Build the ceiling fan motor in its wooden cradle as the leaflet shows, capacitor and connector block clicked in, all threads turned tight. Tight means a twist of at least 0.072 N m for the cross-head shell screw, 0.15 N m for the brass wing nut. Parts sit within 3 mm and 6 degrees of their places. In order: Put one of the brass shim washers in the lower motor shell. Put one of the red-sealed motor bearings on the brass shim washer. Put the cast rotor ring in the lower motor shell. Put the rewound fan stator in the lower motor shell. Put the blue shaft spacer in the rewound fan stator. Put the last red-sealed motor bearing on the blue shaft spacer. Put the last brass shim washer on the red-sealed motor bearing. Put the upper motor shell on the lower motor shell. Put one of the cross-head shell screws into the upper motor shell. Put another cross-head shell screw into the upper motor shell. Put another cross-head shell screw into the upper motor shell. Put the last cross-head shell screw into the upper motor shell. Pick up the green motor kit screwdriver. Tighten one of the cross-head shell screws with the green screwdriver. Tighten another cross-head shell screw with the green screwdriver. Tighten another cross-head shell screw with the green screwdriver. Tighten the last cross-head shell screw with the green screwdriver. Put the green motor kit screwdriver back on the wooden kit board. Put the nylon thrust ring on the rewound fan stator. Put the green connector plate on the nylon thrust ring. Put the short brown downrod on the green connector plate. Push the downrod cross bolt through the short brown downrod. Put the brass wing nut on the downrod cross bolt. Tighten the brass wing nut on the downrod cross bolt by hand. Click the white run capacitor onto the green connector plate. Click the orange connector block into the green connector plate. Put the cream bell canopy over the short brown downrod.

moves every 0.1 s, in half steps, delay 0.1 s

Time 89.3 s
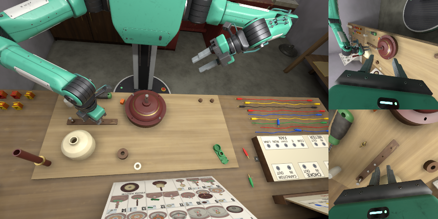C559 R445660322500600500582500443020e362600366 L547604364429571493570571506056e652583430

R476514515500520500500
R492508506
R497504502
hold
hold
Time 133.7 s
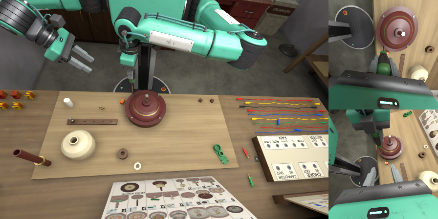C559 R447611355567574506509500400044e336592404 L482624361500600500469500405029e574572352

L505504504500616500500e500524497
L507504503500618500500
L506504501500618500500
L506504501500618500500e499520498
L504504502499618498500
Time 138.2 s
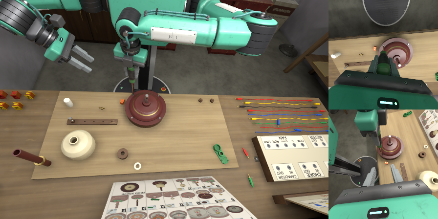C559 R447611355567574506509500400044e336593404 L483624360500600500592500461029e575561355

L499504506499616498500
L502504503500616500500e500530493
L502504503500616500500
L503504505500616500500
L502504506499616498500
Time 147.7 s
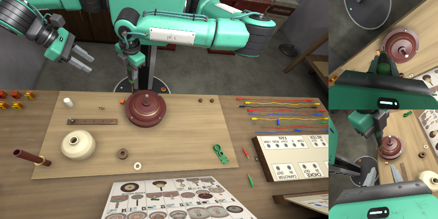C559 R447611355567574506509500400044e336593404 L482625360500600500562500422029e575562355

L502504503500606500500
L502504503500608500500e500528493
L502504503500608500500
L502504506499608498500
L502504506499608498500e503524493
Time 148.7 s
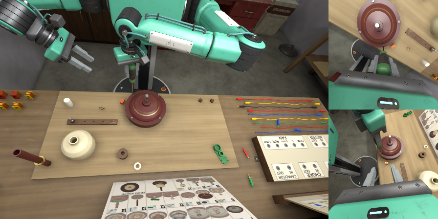C559 R447611355567574506509500400044e336592404 L483625361500600500403500475029e575574352

L502504503499608498500e502520496
L504504502499608498500
L502504503499608498500
L504504499500610500500e499520498
L501498502500482500500
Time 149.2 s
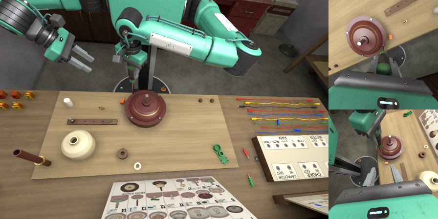C559 R447611355567574506509500400044e336593404 L483625361501600500426501567029e575578351

hold
hold
hold
hold
L506498501500504503500
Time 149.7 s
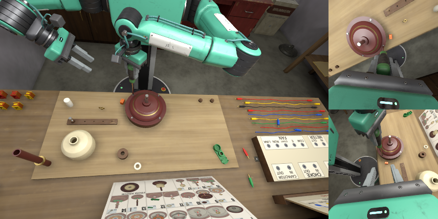C559 R447611355567574506509500400044e336593404 L483625361501600500415501553029e575577352

L506498501500510503500
L504492502
L501486502500496500500
L503484508500454500500
L508486514500410500500
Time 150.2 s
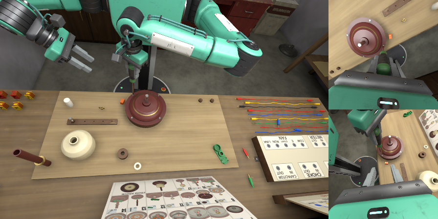C559 R447611355567574506509500400044e336593404 L484623361500600500415500552029e576576352

L513486518500390500500e512470506
L518484519501386502500e519470509
L524484520501386502500e525468512
L531484522501386502500e528466515
L534484520501388502500e527466518
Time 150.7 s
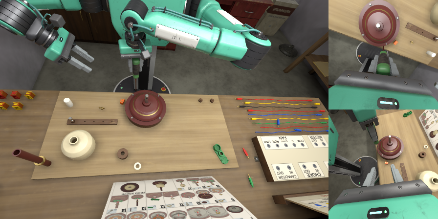C559 R447611355567574506509500400044e336592404 L488620365499600500411499454029e581568355

L534484520500386500500e533466519
L538486515503386500500e535466522
L540488511503384500500e542466524
L544492510501386502500e541468527
L543494509500386500500e544470528
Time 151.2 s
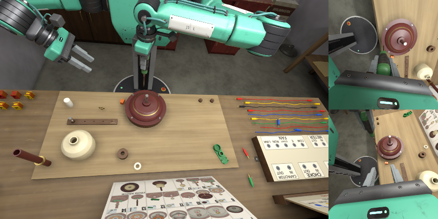C559 R447611355567574506509500400044e336592404 L497617369499600500497500400029e592558361

L546496502501386502500e539474531
L543502499501386502500e542476532
L543504494501386502500e539478531
L540506491501386502500e534478530
L536508489501386502500e530480528
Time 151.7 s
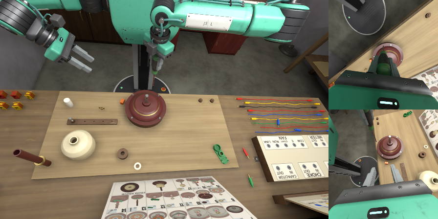C559 R447611355567574506509500400044e336592404 L509617369499600500586500449029e603551370

L534508489501388502500e523484525
L529508489501386502500e519482523
L525508490501386502500e513478522
L516508491500386500500e504476517
L510506493500396500500e499478513
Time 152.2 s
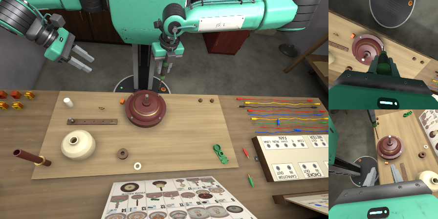C559 R447611355567574506509500400044e336592404 L516620365499600500586501551029e607545376

L505502497500434500500e497486507
hold
L503498500500496500500
hold
hold
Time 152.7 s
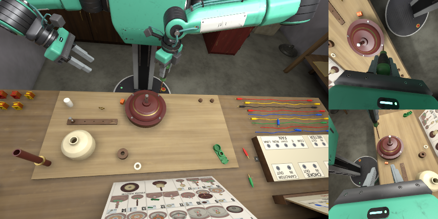C559 R447611355567574506509500400044e336593404 L517621364500600500559500580029e607543377

hold
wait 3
L499500498
L494502495
L494504495
L498506497
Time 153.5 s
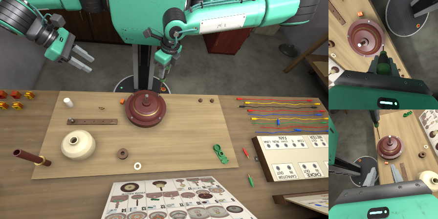C559 R447611355567574506509500400044e336593404 L516621363500600500560500580029e605544376

L501508502
L502510503
L501508502500522500500
L500506500500560500500
L500502500500586500500
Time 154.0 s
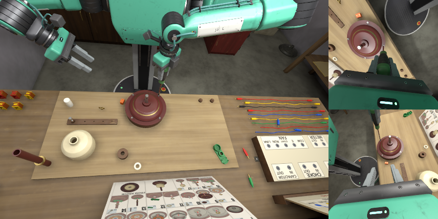C559 R447611355567574506509500400044e336593404 L516624363500600500575500566029e605547374

L502502503498594501500
L502502503498596501500
L500502500500596500500
L500502503499596498500
L498500504499596498500
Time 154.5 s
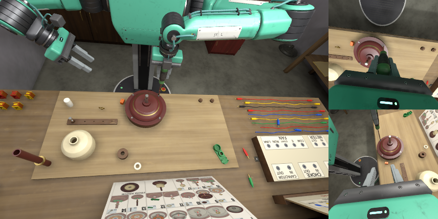C559 R447611355567574506509500400044e336593404 L515624363500600500599500484029e607555371

L500498503500596500500
L501500502500596500500
L503500505498596501500
L500502507497596500500
L499502506499596498500
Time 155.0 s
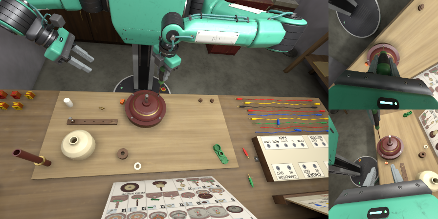C559 R447611355567574506509500400044e336593404 L515624363499600499549500413029e608563369

L501502504499596498500
L502500503500594500500
L502502503500594500500
L504502502500594500500
L504500502500594500500
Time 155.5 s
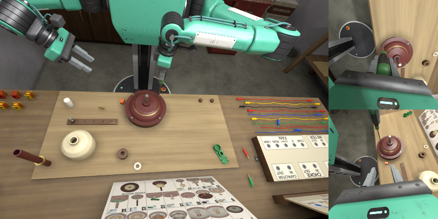C559 R447611355567574506509500400044e336593404 L515624363500600500464500407029e608570367

L501500504499596498500
L502502503499598498500
L504500502500596500500
L506500505498594501500
L505500504498596501500
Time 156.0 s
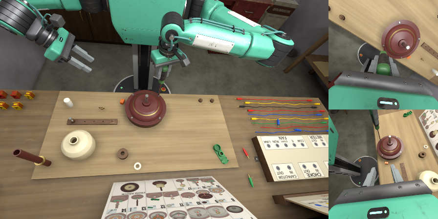C559 R447611355567574506509500400044e336593404 L516624364500600500405500470029e608576366

L506500501500594500500
L502500503499596498500
L502502503499594498500
L502502503499586498500
L504500502500552500500
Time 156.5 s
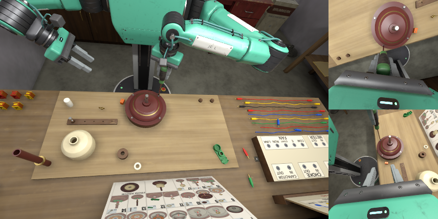C559 R447611355567574506509500400044e336593404 L516624364500600499415500553029e608582365

hold
hold
hold
L500494500502494499500
L498490501502482499500e499486498
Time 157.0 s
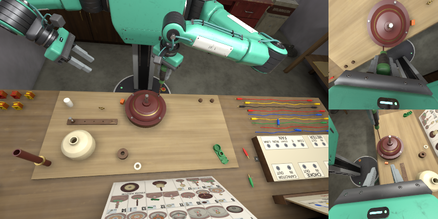C559 R447611355567574506509500400044e336593404 L516624364500600500419500558029e608582365

L502490503501446502500e501482504
L502494503501408502500e503484505
L498498504500392500500
L498496501500386500500
L498498501500386500500e500478503
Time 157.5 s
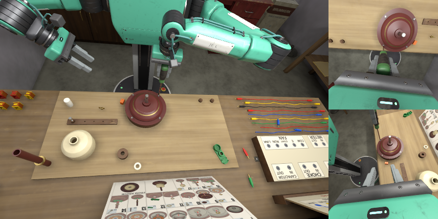C559 R447611355567574506509500400044e336592404 L515623364500600500401500483029e608577365

L500498500501386502500
L501498502501388502500
L500498503500388500500e502478503
L500498503500388500500
L498498501500386500500
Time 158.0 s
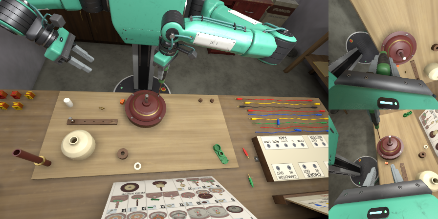C559 R447611355567574506509500400044e336592404 L515623363500600500466500406029e608571366

L502498499501386502500e502480506
L503498498501386502500
L504498499501386502500e501476509
L501498502500386500500
L501496502500386500500
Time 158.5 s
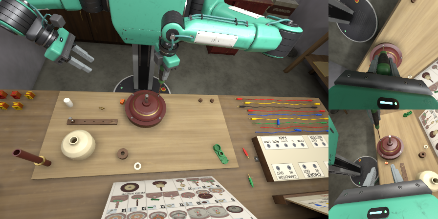C559 R447611355567574506509500400044e336593404 L515623363500600500566500425029e608565368

L504498499501386502500e501476509
L504498499501388502500
L507498503500386503500
L506498501501386502500
L504498502501386502500e495472511
